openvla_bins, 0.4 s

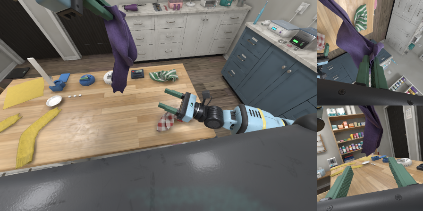R 24 -30 454, -93 -37 5, 34 -76 55, 70. L -127 -231 273, 40 -10 91, 6 -99 -14, 6. Base. Head -10 55. Camera 1380, 0 -58 -82

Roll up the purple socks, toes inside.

128 128 128 128 128 128 162 128 127 127 130 129 128 16 128 128 128 128 128
